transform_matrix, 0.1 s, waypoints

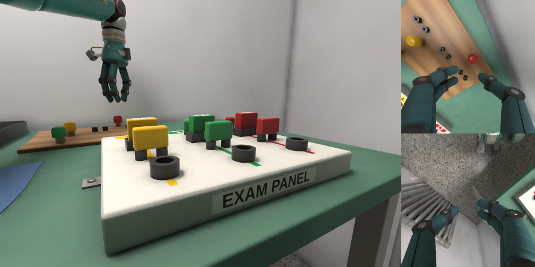R 429 -305 161, -1 2 -100, 1 100 2, 34, tips 0 -26 145, 12 25 146, -12 25 147. L 667 395 100, -1 -1 -100, 99 13 -1, 36, tips 0 27 145, 12 -26 147, -12 -26 147. Base. Head 14 12. Camera 179 23 104, 95 24 -20, 25 -97 0
right matrix: -1.000 0.012 -0.005 0.429 0.012 1.000 0.019 -0.305 0.005 0.019 -1.000 0.161; gripper: 0.034; thumb: 0.000 -0.026 0.145; index: 0.012 0.025 0.146; middle: -0.012 0.025 0.147
left matrix: -0.128 0.992 -0.009 0.667 0.992 0.128 -0.008 0.395 -0.007 -0.010 -1.000 0.100; gripper: 0.036; thumb: 0.000 0.027 0.145; index: 0.012 -0.026 0.147; middle: -0.012 -0.026 0.147
base: 0.000 0.000 0.000
head: 0.249 0.202

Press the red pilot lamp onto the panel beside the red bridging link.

right matrix: -1.000 0.012 -0.006 0.429 0.012 1.000 0.020 -0.304 0.006 0.019 -1.000 0.161; middle: -0.012 0.025 0.146
left matrix: -0.123 0.992 -0.001 0.674 0.992 0.123 -0.001 0.412 -0.001 -0.001 -1.000 0.083; thumb: 0.000 0.028 0.145; middle: -0.012 -0.027 0.147
head: 0.247 0.202
